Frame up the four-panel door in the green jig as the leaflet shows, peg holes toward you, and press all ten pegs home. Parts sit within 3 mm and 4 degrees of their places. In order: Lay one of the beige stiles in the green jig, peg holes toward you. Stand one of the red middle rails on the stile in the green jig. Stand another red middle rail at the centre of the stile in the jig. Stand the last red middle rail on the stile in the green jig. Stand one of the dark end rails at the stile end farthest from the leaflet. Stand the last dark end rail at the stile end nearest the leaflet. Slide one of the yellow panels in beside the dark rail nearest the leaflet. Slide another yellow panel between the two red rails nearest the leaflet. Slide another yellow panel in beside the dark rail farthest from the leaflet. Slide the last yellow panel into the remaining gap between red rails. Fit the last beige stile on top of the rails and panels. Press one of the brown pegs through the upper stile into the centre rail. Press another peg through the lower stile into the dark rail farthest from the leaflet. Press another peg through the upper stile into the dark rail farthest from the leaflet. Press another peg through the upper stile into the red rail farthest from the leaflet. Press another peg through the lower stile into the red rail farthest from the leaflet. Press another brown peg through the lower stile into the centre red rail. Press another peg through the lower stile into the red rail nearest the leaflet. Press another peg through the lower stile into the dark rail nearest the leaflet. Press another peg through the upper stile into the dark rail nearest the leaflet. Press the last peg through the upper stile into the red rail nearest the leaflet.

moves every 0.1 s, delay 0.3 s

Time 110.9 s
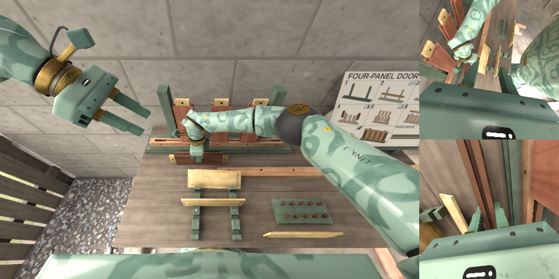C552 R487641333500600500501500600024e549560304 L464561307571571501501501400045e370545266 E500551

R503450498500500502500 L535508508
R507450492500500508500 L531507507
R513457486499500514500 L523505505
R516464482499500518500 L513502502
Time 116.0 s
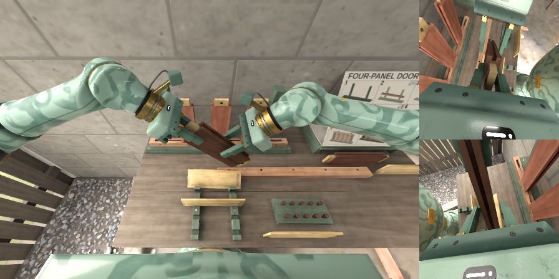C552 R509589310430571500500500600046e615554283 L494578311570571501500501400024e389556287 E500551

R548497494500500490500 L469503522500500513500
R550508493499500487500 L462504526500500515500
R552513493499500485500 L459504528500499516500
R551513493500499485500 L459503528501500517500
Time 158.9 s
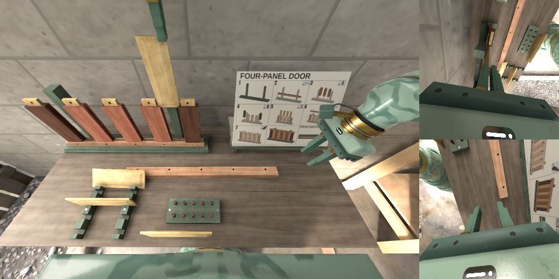C552 R571593304471596501500499600035e636538249 L469535357499600501499501400006e434502297 E500551

hold
L499509499
L500519499
L499528500
L500533500
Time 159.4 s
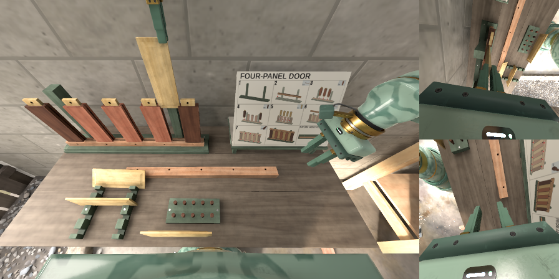C552 R571593304471596501500499600035e636538249 L470536357500600501499501400006e434502298 E500551

L500536499
L500537499e486524507
L500536499e488526507
L500535499500499500500e489523506
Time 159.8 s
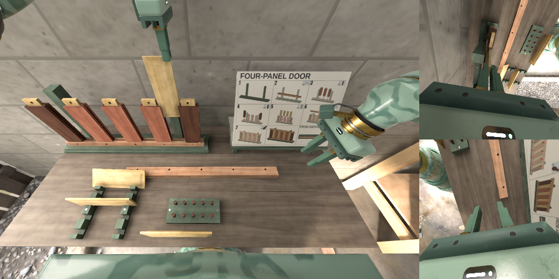C552 R571593304471596501500499600035e636538249 L470549357499600501499501400006e428508300 E500551

L500536499
L500536499
L500536500
L500534500
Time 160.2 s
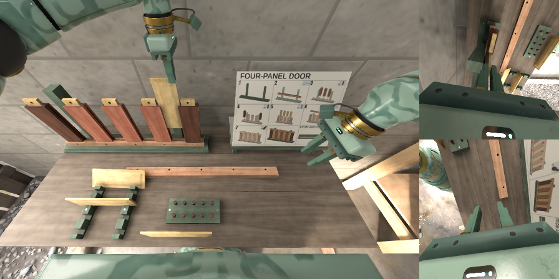C552 R571594304471596501500499600035e636538249 L470567357499600501500501400006e422521303 E500551

L500528499
L500522499
L499515499
L500509499
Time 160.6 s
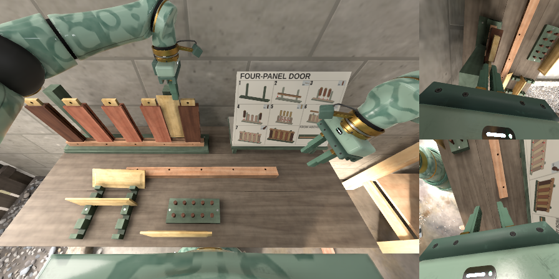C552 R571594304471596501500500600035e636538249 L470580357499600500500500400006e421527304 E500551

L500505499
hold
hold
hold
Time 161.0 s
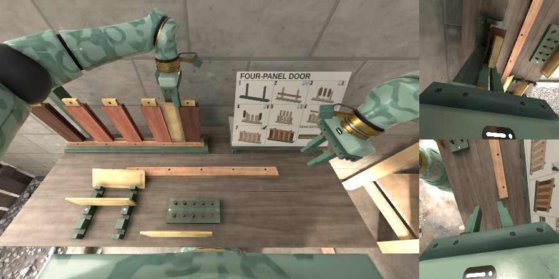C552 R571594304471596501500499600035e636538249 L470586357499600501500501400006e420532305 E500551

L500500500
hold
hold
hold
L500499500
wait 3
R489502497500500499500 L500500499500500500510
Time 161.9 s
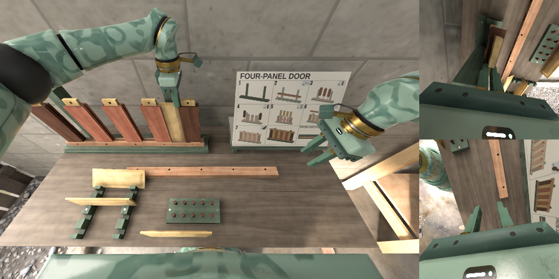C552 R571594304471596501500499600035e636538249 L470586357499600500500500400006e420532305 E500551

R478505494500500497500 L500498499500500500509
R465508492500500496500 L500489500
R455510489500500496500 L500478500
R449511487500500496500 L500466499
R448511487500500495497 L499459496501500499505
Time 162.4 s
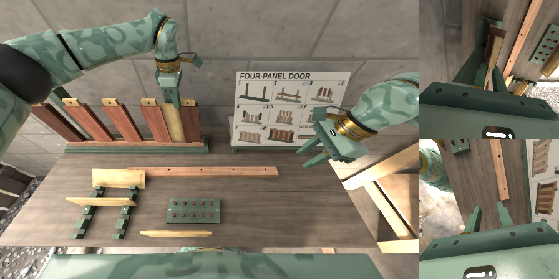C552 R567595303473596500500500600035e634538253 L470586357499600500500500400015e420532305 E500551

R450512488500500495500e463500553 L498467484500500493500
R449512487500500496500 L497478470500500486506
R448511487500500496500 L496488461500500482500
R448511487501500496500 L495493458500500480506
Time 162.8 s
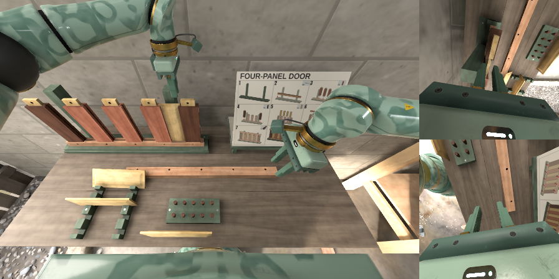C552 R546599298480598500500500600032e625538273 L470573356500600501500501400019e420524303 E500551

R450512488501500495500 L496495457499500480500
R450512488500500495500 L496495456499500480504
R450511488500500496500 L495495457499500480500
R449511487500500496500 L495494457499501480500
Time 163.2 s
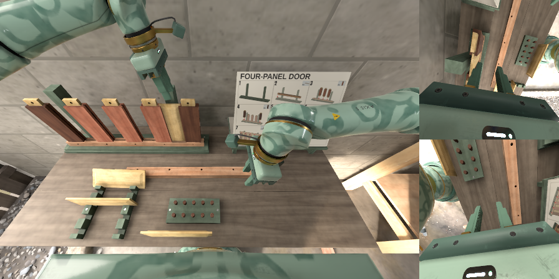C552 R525605293487599501501500600032e604540294 L469567342524597502500502400031e401528297 E500551

R449512487500500496500 L496494456499501479500
R452511488500500496500 L496494457499500480500
R461509490501500497500 L496495465499500484500
R472506493501500498500 L498496475499500488500
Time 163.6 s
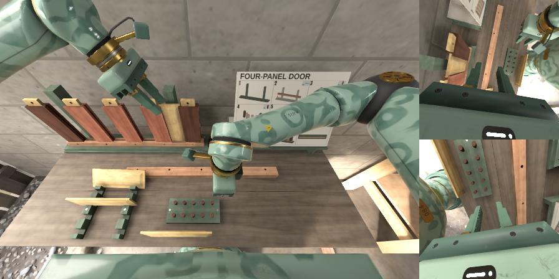C552 R503610288494600500501500600032e576544306 L467564324550586501500502400035e383539284 E500551

R485503497500500499500 L500498486499501493500
hold
L501499499
hold
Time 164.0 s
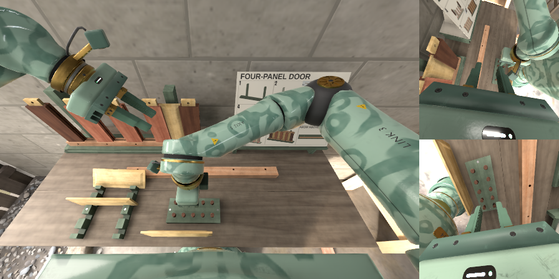C551 R486614284500600501501499600032e554547307 L466562310569572501500502400035e372546269 E500551

hold
hold
B497501500
B488505500
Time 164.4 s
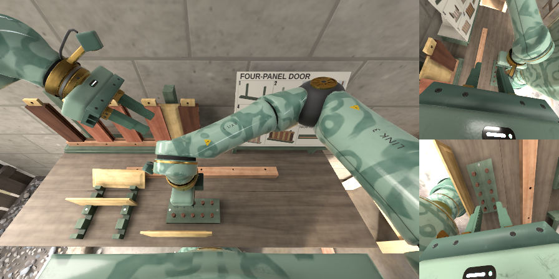C552 R484614283500600500501500600032e552547307 L465562308571571500500501400035e371546268 E500551

B477511500
B467515500
B462517500
B463517500
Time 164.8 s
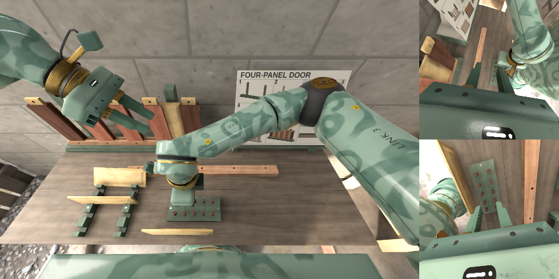C552 R484614283500600500501500600032e552547306 L465562308570571500499500400035e371546267 E500551

B468515500
B477510500
B488505500
hold
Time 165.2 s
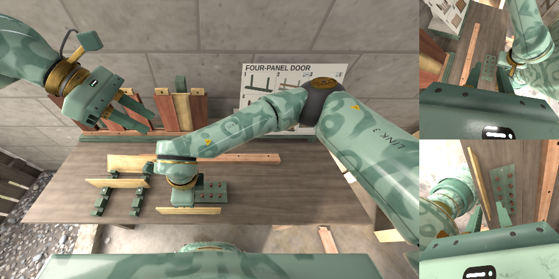C551 R484614284500600501501499600032e553547309 L466562308571571500500501400035e372546270 E500551

hold
hold
hold
hold
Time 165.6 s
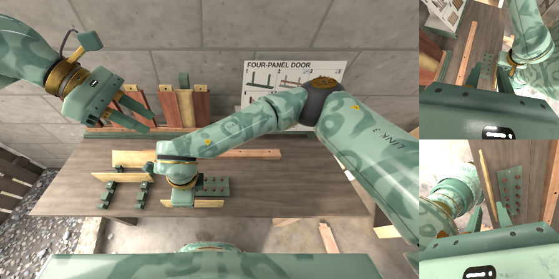C552 R484614283500600501501499600032e552547306 L465562308571571500500501400035e371546268 E500551

hold
hold
hold
hold
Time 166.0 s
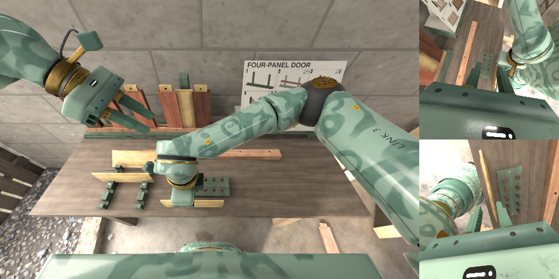C552 R484614283500600501501499600032e552547307 L466562308571571500500501400035e371546268 E500551

R500507500
R500516500
R500524500
R500528500
R500526500
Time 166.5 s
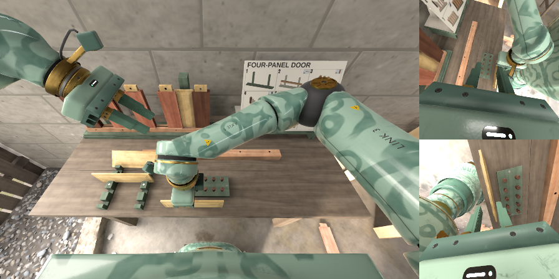C552 R484615283500600500501500600032e552547307 L465562308571571500500501400035e371546268 E500551

R500520501
R500511500
hold
hold
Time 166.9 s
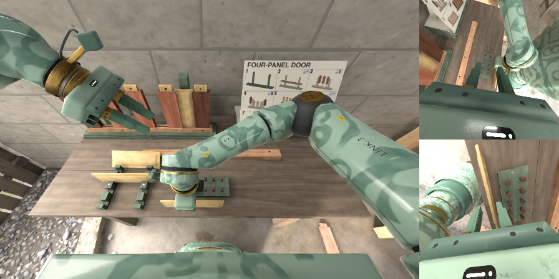C552 R484627284500600500501500600032e551555305 L465562308571571500500501400035e371546268 E500551

hold
R500506500
R500514500
R500520500
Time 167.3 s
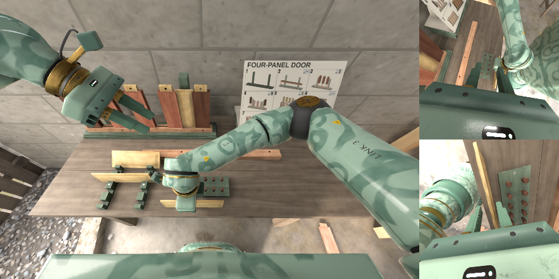C552 R484629284500600500501500600032e551556305 L466562308571571500500501400035e371546268 E500551

R500521500
R500520499
R500516499
R500510500
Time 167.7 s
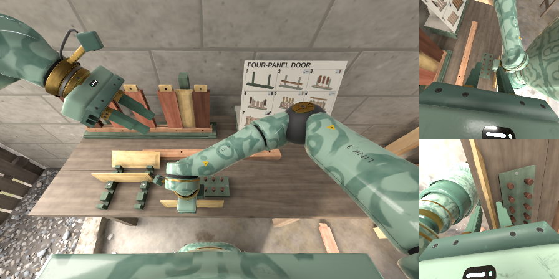C552 R484636284500600500501500600032e551559304 L465562308571571500500501400035e371546268 E500551

R500503500
hold
R500499500500500500468
hold
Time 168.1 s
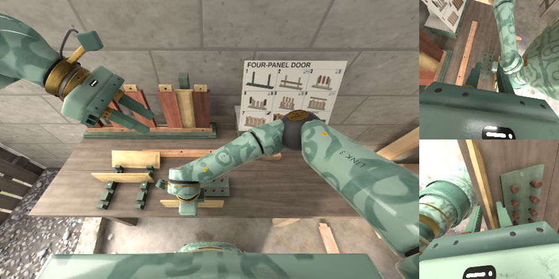C552 R484642284500600500501500600032e550563303 L465562308571571500500501400035e371546268 E500551

hold
hold
hold
hold
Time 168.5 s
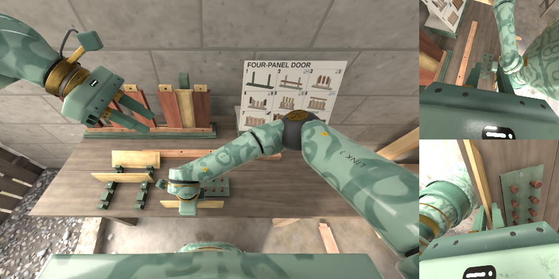C552 R484642284500600500501500600013e550563303 L465562308571571500500501400035e371546268 E500551

R500488499
R501474499
R501459500
R502451502500500502500
R508453509500500507500
R515459516500500513500e550487503 L502500500
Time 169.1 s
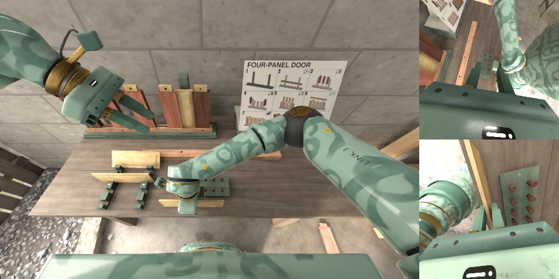C552 R484636284500600501501499600013e551560304 L466562308571571500500501400035e371546268 E500551

R520466521499500517500 L509502502
R522472523499500519500 L518505504
R522474524500500520500 L528508506500499500500
R521474523500500520500 L534509507
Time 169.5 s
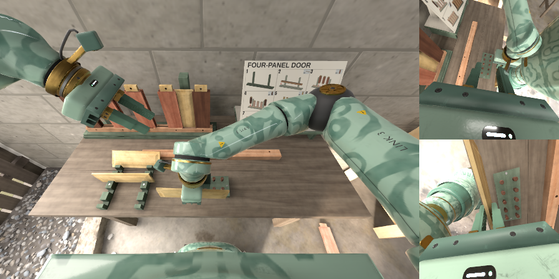C552 R488615289486599501501499600013e570550306 L466562309571571500500501400035e372546269 E500551

R521473523500500519500 L531508507
R522473523500500519500 L523506505
R522473523500499520500 L512503502
R521474522500499519500
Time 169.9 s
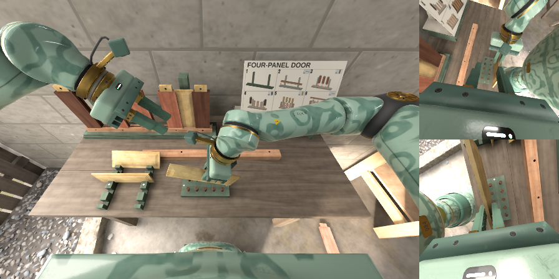C552 R496605298462592500500500600013e590552300 L476565311571571501500501400035e378549277 E500551

R517478518500500515500
R512484513500501511500
R506491507500500507500
hold
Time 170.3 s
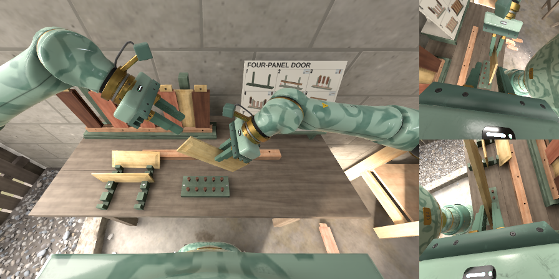C552 R506594308437578500499500600013e610554287 L483567312571571501500501400035e382550282 E500551

hold
R500500500
hold
hold
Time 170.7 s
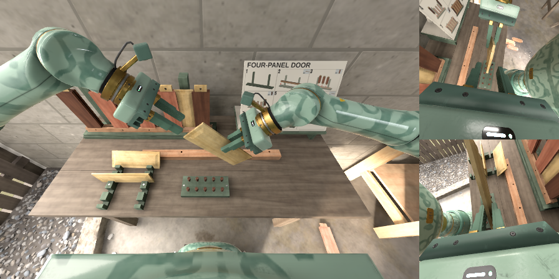C552 R509590311429571500499500600013e615555283 L482567312571571501500501400035e382550282 E500551

B503502500
B507506500
B512511500
B517515499
B521518499
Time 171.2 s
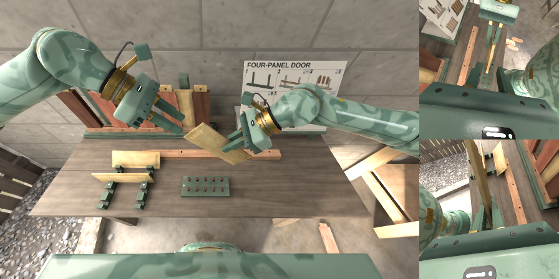C551 R509590311429571500499500600013e615555283 L482567312570571501500501400035e381550282 E500551

B523519499
B524520499
B524521499
B523520499
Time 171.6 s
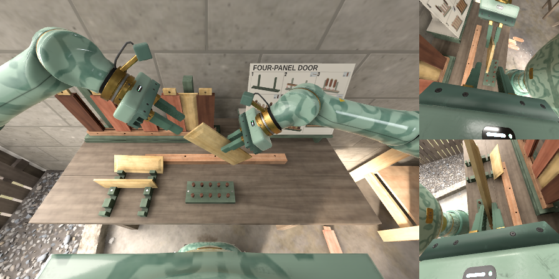C552 R509590311429571500499500600013e615555283 L482567312571571501500501400035e382550282 E500551

B521518499
B518515500
B514512500
B509508500
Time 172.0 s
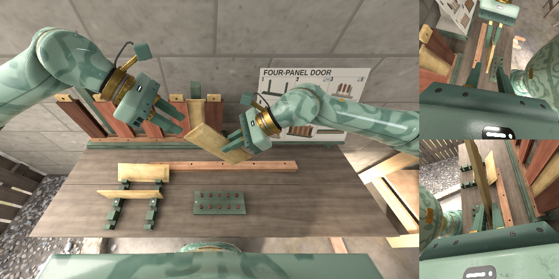C552 R509590311429571500499500600013e615555283 L482567312571571501500501400035e382550282 E500551

hold
hold
hold
hold
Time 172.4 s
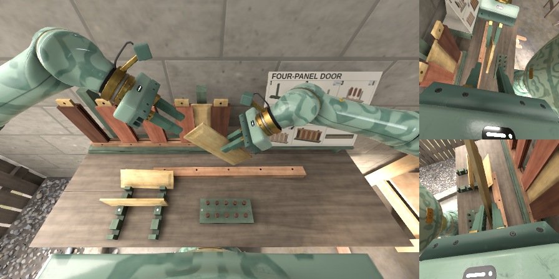C552 R509590311429571500499500600013e615555282 L482567312571571501500501400035e382550281 E500551

hold
hold
hold
L507504499
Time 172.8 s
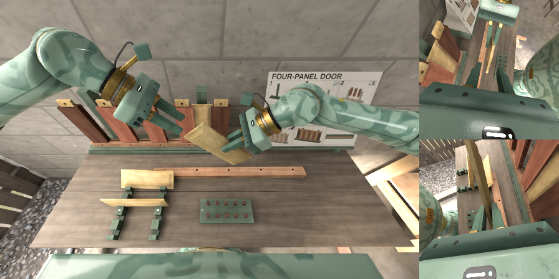C552 R509590311429571500499500600013e615555283 L482567312571571501500501400035e382550282 E500551

L514510499
L520516499500499500500
L521518499
L518517499
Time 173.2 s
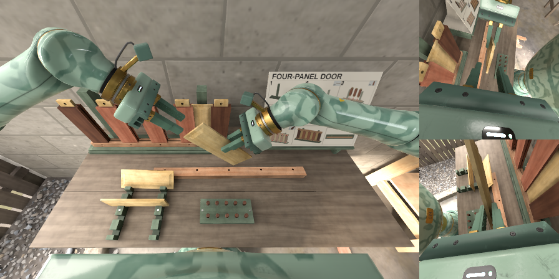C552 R509590311429571500499500600013e615555283 L483568312571571501500501400035e382550282 E500551

L514514499
L508508499
L503503500
hold
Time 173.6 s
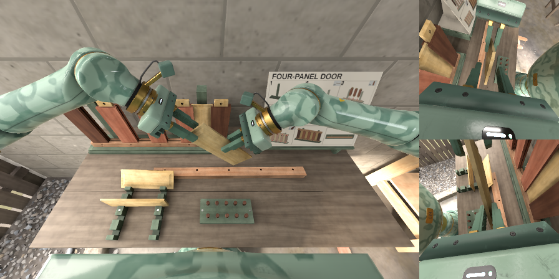C552 R509590311429571500499500600013e615555283 L492575312570571501501501400035e388554286 E500551

L500500499500500500466
L500499499
hold
hold
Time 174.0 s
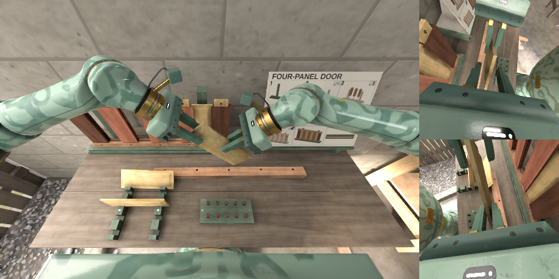C552 R509590311429571500499500600013e615555283 L494577312570571501501501400035e389556287 E500551

hold
hold
R500500499500500500522
hold
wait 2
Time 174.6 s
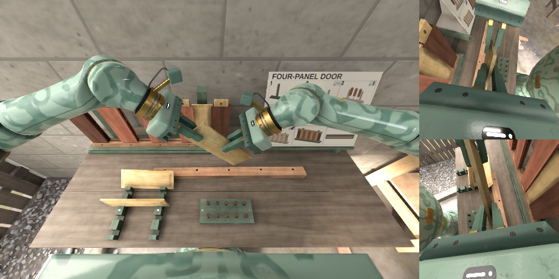C552 R509590311429571500499500600013e615555283 L494577312570571501501501400013e389556288 E500551

R504496500
R510489500
R521483499500500499500 L497496500500500502500
R533479497500500497500 L491489502500500506500
